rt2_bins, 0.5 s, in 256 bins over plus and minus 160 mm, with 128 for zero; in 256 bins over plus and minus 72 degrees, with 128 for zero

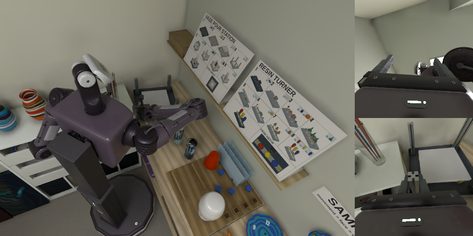R 450 76 150, 63 53 -56, 65 -76 0, 24. L 228 185 429, 0 0 100, -95 32 0, 110. Base. Camera -297 -481 1174, 59 22 -78, 45 -89 9

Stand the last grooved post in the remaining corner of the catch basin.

0 129 129 136 128 128 128 255 129 129 128 128 128 128 0 128 128 128
